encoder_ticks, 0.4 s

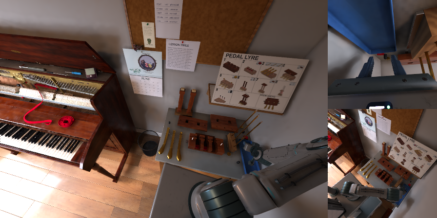R joints 56 70 13 104 -38 -34 -11, 539 -341 67, 73 -10 -68, 11 99 -3, 43. Torso joints 592. Base. Camera -2 172 920, 62 18 -76, 28 -96 0
2689,2849,2197,3228,1612,1658,1928,43,592,0,0,2048

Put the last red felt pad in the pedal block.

2623,2880,2180,3137,1648,1683,1903,44,592,0,0,2048
